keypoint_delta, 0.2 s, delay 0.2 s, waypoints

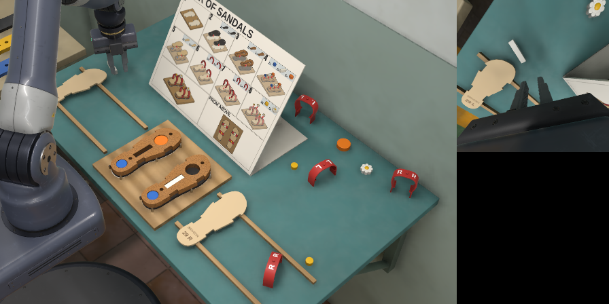R -290 1120 1303, 0 100 -1, 97 0 26, 22. Base. Camera 1176, 0 75 67, 100 0 0

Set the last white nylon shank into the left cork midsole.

R470517556504500493498499510 B501500501
